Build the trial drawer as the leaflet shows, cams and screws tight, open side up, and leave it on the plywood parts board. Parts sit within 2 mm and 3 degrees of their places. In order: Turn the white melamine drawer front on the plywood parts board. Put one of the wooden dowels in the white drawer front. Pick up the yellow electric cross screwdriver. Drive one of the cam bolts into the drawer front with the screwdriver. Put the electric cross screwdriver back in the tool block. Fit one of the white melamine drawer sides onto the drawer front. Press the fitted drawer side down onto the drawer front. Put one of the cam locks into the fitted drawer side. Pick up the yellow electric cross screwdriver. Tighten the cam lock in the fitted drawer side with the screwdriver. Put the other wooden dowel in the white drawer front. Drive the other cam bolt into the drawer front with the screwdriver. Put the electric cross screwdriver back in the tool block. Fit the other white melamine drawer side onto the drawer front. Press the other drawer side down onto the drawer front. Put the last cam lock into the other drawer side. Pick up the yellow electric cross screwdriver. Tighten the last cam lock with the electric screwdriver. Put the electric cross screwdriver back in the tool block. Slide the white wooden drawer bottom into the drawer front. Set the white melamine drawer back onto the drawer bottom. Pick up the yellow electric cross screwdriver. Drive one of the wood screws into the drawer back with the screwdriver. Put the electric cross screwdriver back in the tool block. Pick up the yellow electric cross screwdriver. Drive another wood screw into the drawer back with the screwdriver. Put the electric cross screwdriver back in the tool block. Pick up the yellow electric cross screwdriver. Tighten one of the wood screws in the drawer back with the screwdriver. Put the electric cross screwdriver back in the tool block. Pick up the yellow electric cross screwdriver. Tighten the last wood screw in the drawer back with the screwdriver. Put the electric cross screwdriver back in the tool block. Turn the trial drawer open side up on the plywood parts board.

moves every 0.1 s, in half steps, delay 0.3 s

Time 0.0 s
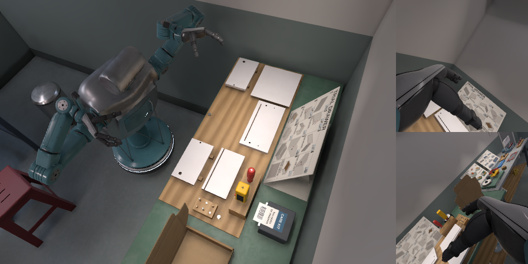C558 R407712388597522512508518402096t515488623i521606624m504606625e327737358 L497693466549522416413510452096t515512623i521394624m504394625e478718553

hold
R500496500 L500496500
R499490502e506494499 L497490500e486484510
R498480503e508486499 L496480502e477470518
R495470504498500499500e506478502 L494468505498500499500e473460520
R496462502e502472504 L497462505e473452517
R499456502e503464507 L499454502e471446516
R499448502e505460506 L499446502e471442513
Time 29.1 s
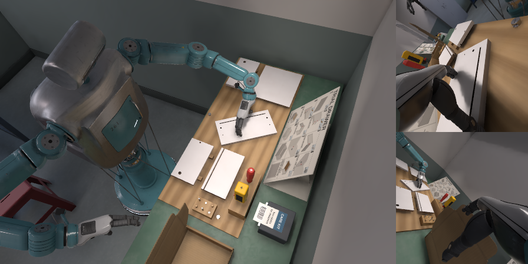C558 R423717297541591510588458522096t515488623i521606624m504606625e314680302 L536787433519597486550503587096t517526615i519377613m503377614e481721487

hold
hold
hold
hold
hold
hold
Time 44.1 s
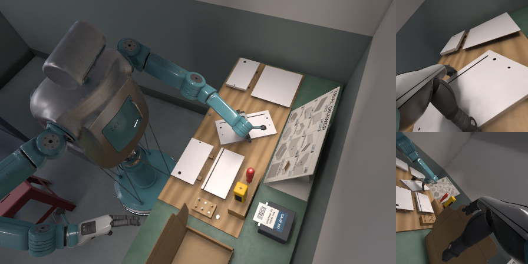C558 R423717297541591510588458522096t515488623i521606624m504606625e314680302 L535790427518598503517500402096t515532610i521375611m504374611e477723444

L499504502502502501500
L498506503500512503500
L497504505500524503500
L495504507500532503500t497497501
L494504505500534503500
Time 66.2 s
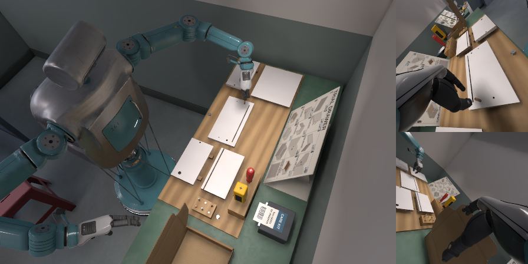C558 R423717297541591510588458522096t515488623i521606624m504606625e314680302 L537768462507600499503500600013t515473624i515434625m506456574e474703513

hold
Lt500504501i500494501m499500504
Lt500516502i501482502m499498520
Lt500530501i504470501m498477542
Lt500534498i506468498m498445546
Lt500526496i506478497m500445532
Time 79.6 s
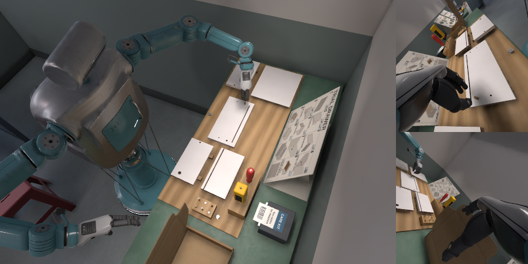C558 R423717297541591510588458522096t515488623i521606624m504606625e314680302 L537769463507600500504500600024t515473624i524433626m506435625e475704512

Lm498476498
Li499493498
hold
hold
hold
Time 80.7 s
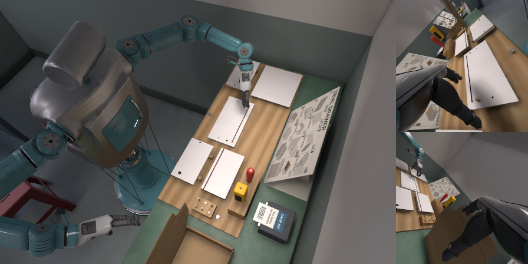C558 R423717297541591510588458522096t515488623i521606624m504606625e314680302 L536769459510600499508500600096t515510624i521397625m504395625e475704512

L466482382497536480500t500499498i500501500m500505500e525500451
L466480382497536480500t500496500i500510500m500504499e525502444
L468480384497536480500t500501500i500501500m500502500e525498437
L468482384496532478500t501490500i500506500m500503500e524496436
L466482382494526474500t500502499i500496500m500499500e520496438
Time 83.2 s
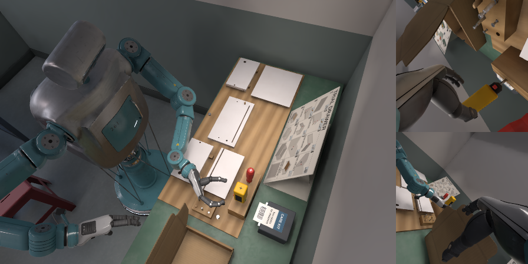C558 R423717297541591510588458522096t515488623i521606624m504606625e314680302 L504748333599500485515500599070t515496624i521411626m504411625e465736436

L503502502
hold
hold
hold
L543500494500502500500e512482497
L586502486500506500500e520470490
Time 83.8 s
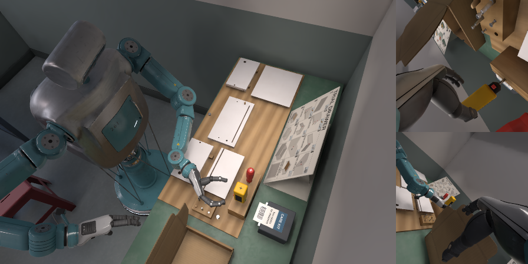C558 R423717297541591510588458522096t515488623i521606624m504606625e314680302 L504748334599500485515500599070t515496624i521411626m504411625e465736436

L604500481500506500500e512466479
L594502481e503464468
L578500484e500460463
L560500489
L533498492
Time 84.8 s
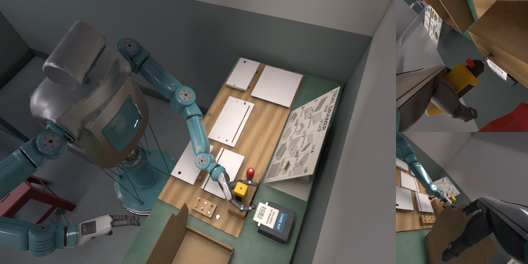C558 R423717297541591510588458522096t515488623i521606624m504606625e314680302 L531748329598500482518500598070t515496624i521411626m504411625e466726427

hold
L498498499
hold
hold
L500500500
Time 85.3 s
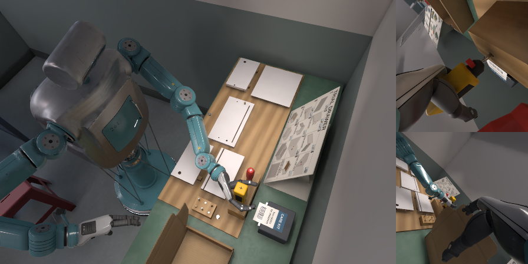C558 R423717297541591510588458522096t515488623i521606624m504606625e314680302 L531749329598500482518500598070t515496624i521411626m504411625e467726427

hold
Lt501496500i500502500m500502500
Lt503481500i500518500m500518500
Lt503472501i502513502m499513503
Lt504467497i501525497m500523494
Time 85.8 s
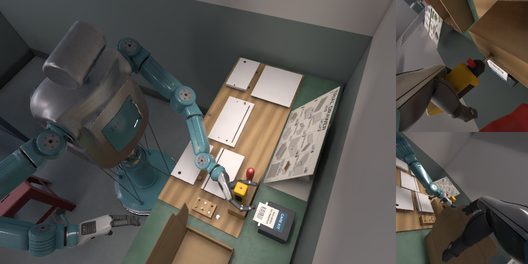C558 R423717297541591510588458522096t515488623i521606624m504606625e314680302 L531748329598500482518500598070t515496624i521411626m504411625e467726427

Lt499510500i500524494m500523492
Lt499513499i499524493m501523490
Lt500501501i498522490m501520488
Lt503471496i499512497m501518486
Lt505461489i499512493m500517485
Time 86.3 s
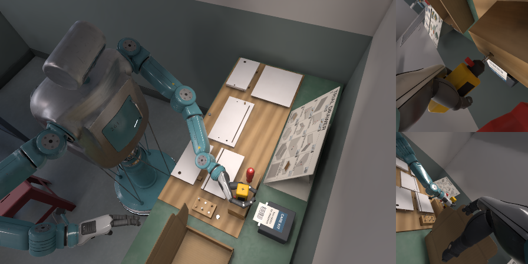C558 R423717297541591510588458522096t515488623i521606624m504606625e314680302 L531748329598500481519500598020t518475625i522441622m504440620e467726427

Lt507456478i499514489m500514483
Lt507457476i499517488m502513483
Lt506459474m502512483
Lt506462470m502511482
Li499514492m501510482
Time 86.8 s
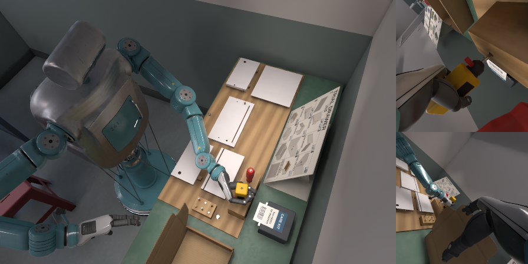C558 R423717297541591510588458522096t515488623i521606624m504606625e314680302 L531748329598500482518499598000t518464622i520452617m505460603e467726427

L495498497t506464471i499515490
L493478495i499516489m501509486
L493454495
L497430498
L498426499
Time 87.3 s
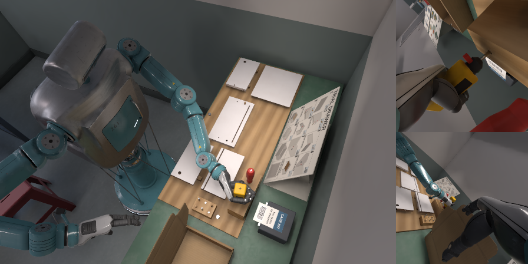C558 R423717297541591510588458522096t515488623i521606624m504606625e314680302 L532748329598500481519499598000t518459617i521451616m506463596e467725428

L500424500t505466473
L500430500t505466472i499516489e523460509
L502444501t505466471
L492462501i499516489
L455488507t505467471i499516489m501508486
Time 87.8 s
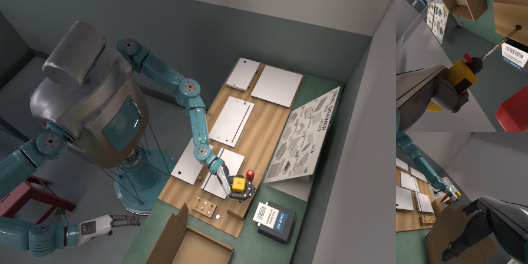C558 R423717297541591510588458522096t515488623i521606624m504606625e314680302 L531730329598500481519500598000t518457616i521450616m506464595e472719431

L416510511499502502500i499516489m501508485
L392524514
L389524514e492532511
L389526514499500502500e488530503
L394524515e484532498
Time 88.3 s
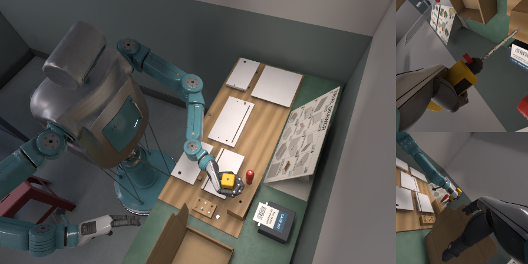C558 R423717297541591510588458522096t515488623i521606624m504606625e314680302 L519726330598500480520500598000t518456614i521448614m506464595e476717435

L407522513497500500500e482530494
L427516509
L458510504
hold
hold
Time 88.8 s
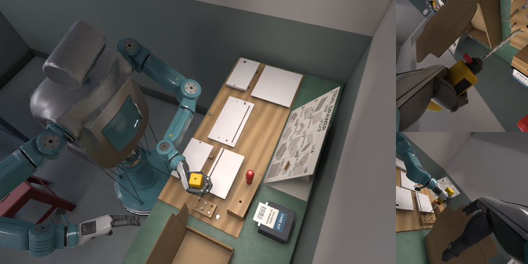C558 R423717297541591510588458522096t515488623i521606624m504606625e314680302 L492732334598500480520501598000t517456614i521448614m506464595e473725436

L500498500
L500498500500500503500
L502502504500500507500
L505508506501500513500
L505508503
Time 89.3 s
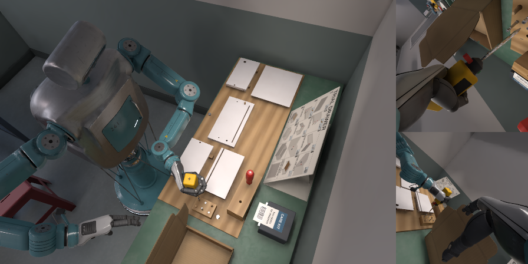C558 R423717297541591510588458522096t515488623i521606624m504606625e314680302 L489733334598500480520502598000t517456614i521448614m506464595e471727435

L503504500499502504500
L501502498
L501502498
L501502498
L501502498
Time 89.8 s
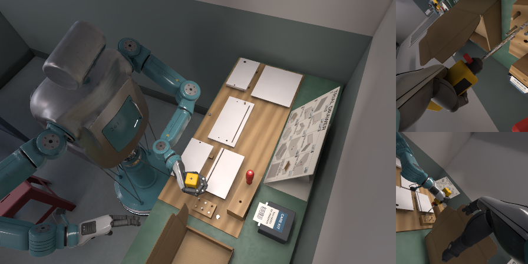C558 R423717297541591510588458522096t515488623i521606624m504606625e314680302 L490735335598506479521503598000t517456614i521448614m506464595e471728436

hold
L501500498
L500502500
hold
hold
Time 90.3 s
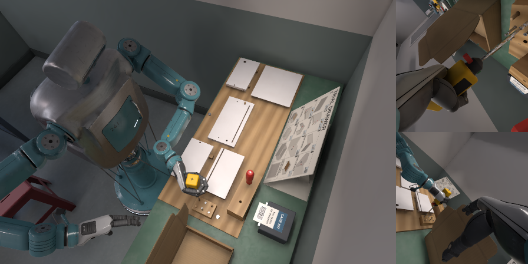C558 R423717297541591510588458522096t515488623i521606624m504606625e314680302 L490736334598506479521503598000t517456614i521448614m506464595e471728436

hold
hold
L500502500
L500504500
hold
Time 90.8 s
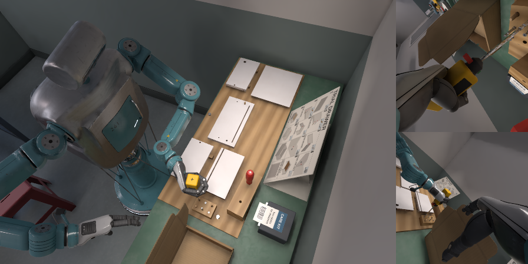C558 R423717297541591510588458522096t515488623i521606624m504606625e314680302 L490736334598506479521503598000t517456614i521448614m506464595e471728436

hold
hold
hold
hold
L501504498
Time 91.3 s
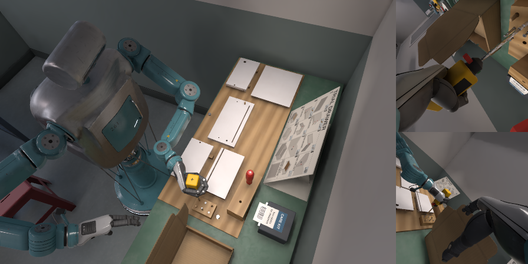C558 R423717297541591510588458522096t515488623i521606624m504606625e314680302 L490736334598506479521503598000t517455614i521448614m506464595e471728436

hold
L500504500
Lt505469472i499516490m501508485
Lt505469471i499515490m501508484
hold
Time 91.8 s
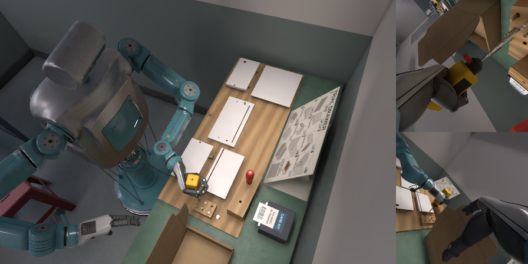C558 R423717297541591510588458522096t515488623i521606624m504606625e314680302 L490736334598506479521503598000t517455614i521448614m506464595e471728436

Lt505470471i499514490m501508484
Lt505470471m501508483
hold
hold
hold
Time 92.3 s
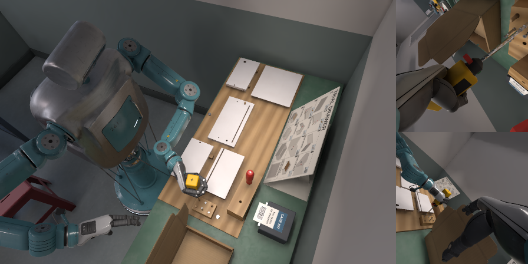C558 R423717297541591510588458522096t515488623i521606624m504606625e314680302 L490737334598507479521503598000t517454612i521447612m505463594e471728436

L500500500
L500496500
L500492500
L500488500
L500484500
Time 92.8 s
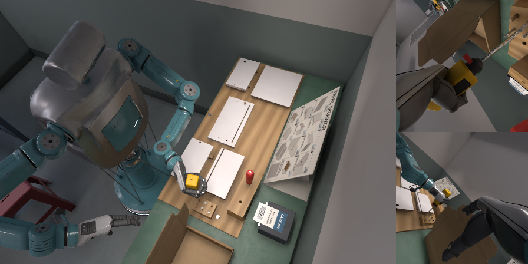C558 R423717297541591510588458522096t515488623i521606624m504606625e314680302 L490736334598506479521503598000t517454611i522447612m505463594e471728436

L500484500
L500482500
L500480500
L499476502
L499472502
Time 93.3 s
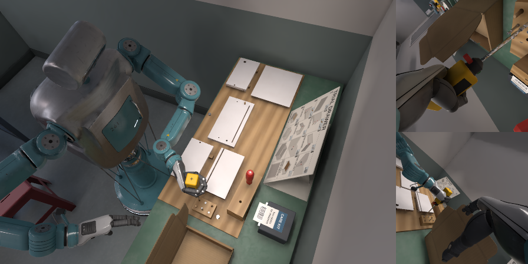C558 R423717297541591510588458522096t515488623i521606624m504606625e314680302 L490734334598506479521503598000t517453611i522447612m505463594e471727436

L500470500
L500472500e506480495
L498484499
hold
L500498500
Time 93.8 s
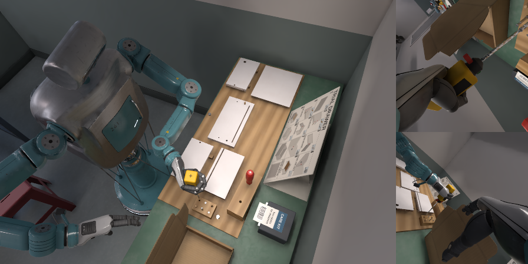C558 R423717297541591510588458522096t515488623i521606624m504606625e314680302 L490727334598506479521503598000t517453611i522447612m505463594e473725436

hold
hold
hold
L500488500
L503478507
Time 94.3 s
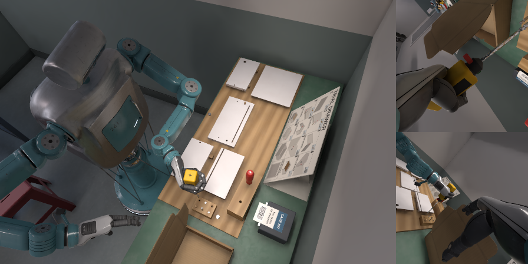C558 R423717297541591510588458522096t515488623i521606624m504606625e314680302 L490725334598506479521503598000t517453611i522447612m505463594e473723435

L515484545502506501500
L530498585500514503500
L538506608499518502500e548494635
L537506610499520502500e538486643
L537504607500520500500e524482645
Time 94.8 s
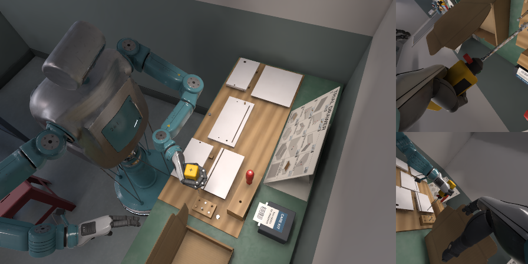C558 R423717296541591510588457522096t515488623i521606624m504606625e314680302 L492723340597506476524502597000t517453611i522447612m505463594e476722439

L537504607500518500500e507480645
L538506608499518502500e493476645
L538506608500520503500
L538506608502520501500
L539504607499518502500
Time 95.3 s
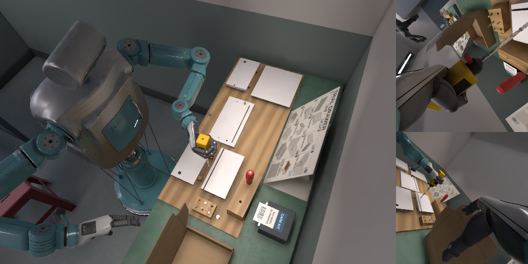C558 R423717297541590510588457522096t515488623i521606624m504606625e314680302 L502724368591506460540503591000t517453611i522447612m505463594e484719476

L538504606499518502500
L536504602499518502500
L530506588502516501500
L527510576503514500500
L526508570502512501500
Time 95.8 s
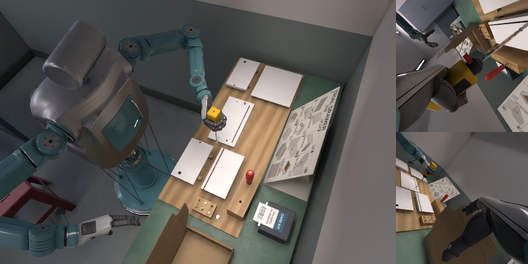C558 R423717297541590510588457522096t515488623i521606624m504606625e314680302 L511725396583506444556504583000t517453611i522447612m505463594e473714510

L531508581502512501500
L536504597500516500500
L539506607499518502500
L541506608499518502500
L539504607499518502500
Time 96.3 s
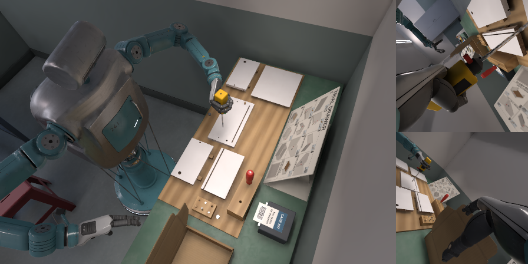C558 R423717297541591510588457522096t515488623i521606624m504606625e314680302 L518727417574507434566503575000t517453611i522447612m505463594e459719524

L539504607499518502500
L539508607500518500500
L540510602500518500500
L531524581500514503500
L520538551500508503500
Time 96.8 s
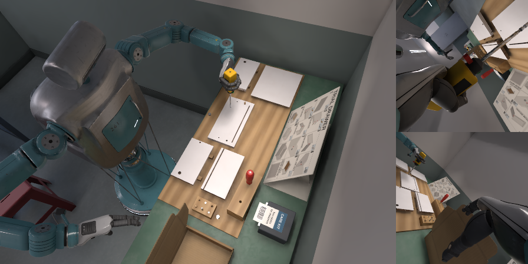C558 R423717297541591510588457522096t515488623i521606624m504606625e314680302 L527729445562506421578504562000t517453611i522447612m505463594e454717528

L510534524502504501500
hold
hold
hold
L503500495
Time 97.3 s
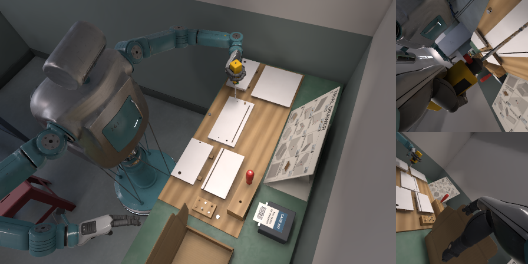C558 R423717297541591510588458522096t515488623i521606624m504606625e314680302 L533735460554506416584504554000t517453611i522447612m505463594e460721522

L509502491
L509502487
L509502487
L506500492
hold
hold
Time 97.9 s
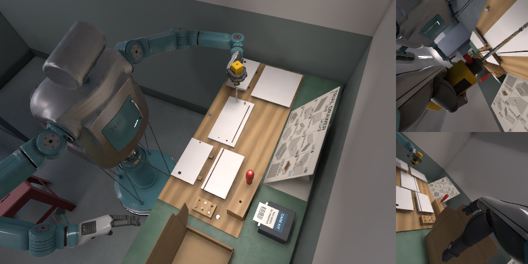C558 R423717297541591510588458522096t515488623i521606624m504606625e314680302 L534736458554506416584504554000t517453611i522447612m505463594e461722520

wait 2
L500500497
L501502496
L501504496
L500502497
L497502498
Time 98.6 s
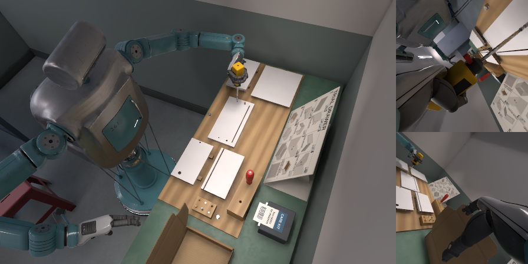C558 R423717297541591510588458522096t515488623i521606624m504606625e314680302 L535736457554506416584504554000t517453611i522447612m505463594e462723519

L498502499
hold
L500502500
hold
L500504500
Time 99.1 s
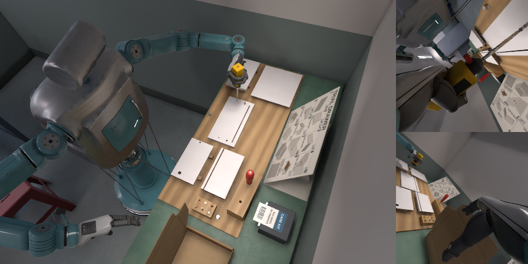C558 R423717297541591510588458522096t515488623i521606624m504606625e314680302 L535737456554506416584504554000t517453611i522447612m505463594e462723519

hold
hold
L500500500
L500498500
L500494500
